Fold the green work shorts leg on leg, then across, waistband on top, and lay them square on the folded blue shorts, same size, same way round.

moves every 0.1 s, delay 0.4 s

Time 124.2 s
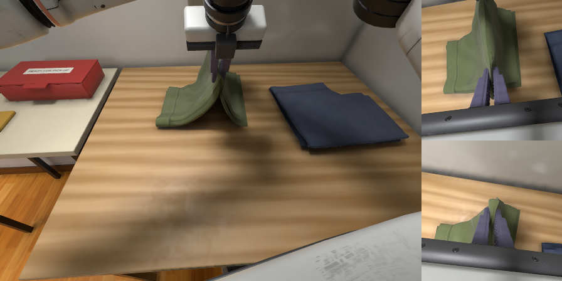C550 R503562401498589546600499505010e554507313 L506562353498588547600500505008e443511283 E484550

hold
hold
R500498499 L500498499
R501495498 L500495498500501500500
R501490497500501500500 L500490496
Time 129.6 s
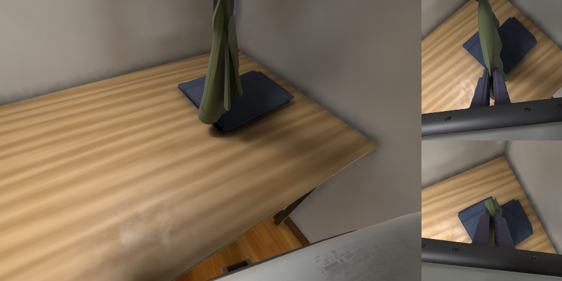C550 R510522385504588547600500491010e557487302 L506522336504588546600500491008e442492274 E484550

hold
hold
hold
hold
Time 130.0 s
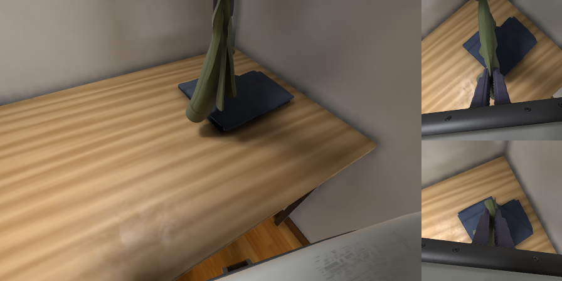C550 R510522385504588546600500491010e556487303 L506522336504588546600500491008e441492274 E484550

hold
hold
hold
hold
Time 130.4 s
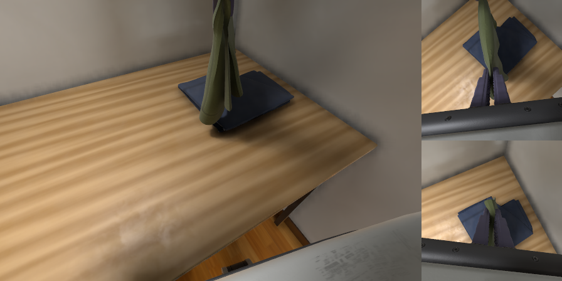C550 R510522385504588546600500491010e556487303 L506522336504588546600500491008e441492274 E484550

hold
hold
hold
hold
